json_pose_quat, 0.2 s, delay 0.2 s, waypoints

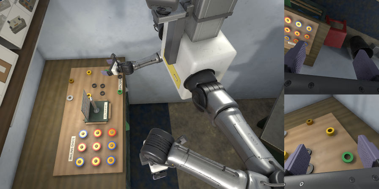R 382 -398 974, 80 -53 -29, -56 -83 0, 94. L 313 387 1374, 1 0 -100, 2 100 0, 94. Base. Camera 391 515 2068, -15 -49 -86, -95 30 -1
{"right": {"position": [0.382, -0.398, 0.974], "rotation": [0.174, 0.767, -0.234, 0.572], "gripper": 0.094}, "left": {"position": [0.313, 0.387, 1.374], "rotation": [0.006, 0.010, 1.000, 0.002], "gripper": 0.094}, "base": [0.000, 0.000, 0.000]}

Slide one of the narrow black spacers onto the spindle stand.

{"right": {"rotation": [0.169, 0.767, -0.231, 0.574]}, "left": {"position": [0.338, 0.415, 1.333], "rotation": [0.035, 0.087, 0.996, 0.013]}}
